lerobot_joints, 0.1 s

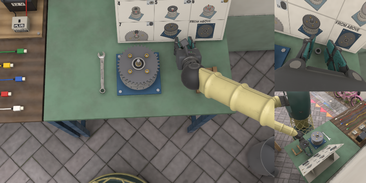R joints 125 31 45 116 43 38 96, 814 -41 50, 72 27 -64, 35 -94 -1, 38. Torso joints 509. Camera 310 -22 1115, 25 8 -97, 31 -95 0
{"j1.pos": 125.5, "j2.pos": 30.8, "j3.pos": 44.9, "j4.pos": 116.4, "j5.pos": 43.5, "j6.pos": 37.8, "j7.pos": 95.8, "grip.pos": 34, "t1.pos": 509.0}

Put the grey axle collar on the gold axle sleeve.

{"j1.pos": 123.7, "j2.pos": 31.0, "j3.pos": 45.3, "j4.pos": 116.2, "j5.pos": 41.4, "j6.pos": 38.4, "j7.pos": 96.6, "grip.pos": 34, "t1.pos": 509.1}
